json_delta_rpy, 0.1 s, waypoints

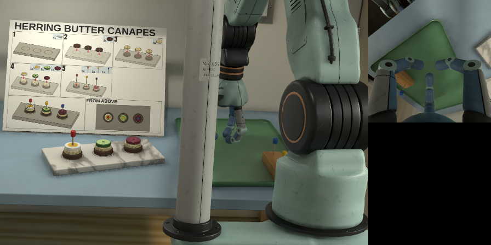R 379 87 88, -2 1 -100, 86 51 -1, 24, tips 0 -20 133, 18 10 132, -17 10 133. Base. Camera -916 326 604, 93 -11 -34, -9 -99 7

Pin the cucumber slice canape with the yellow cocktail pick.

{"arm": {"position": {"x": -16.8, "y": -112.1, "z": -5.0}, "rotation": {"roll": 0.5, "pitch": 1.2, "yaw": 1.3}, "thumb": {"thumb_x": 0.0, "thumb_y": -0.7, "thumb_z": -0.9}, "index": {"index_x": 0.5, "index_y": 0.2, "index_z": 0.0}, "middle": {"middle_x": -0.4, "middle_y": 0.0, "middle_z": -0.9}}, "base": {"forward": 0.3, "left": 0.0, "turn_left": 0.0}}
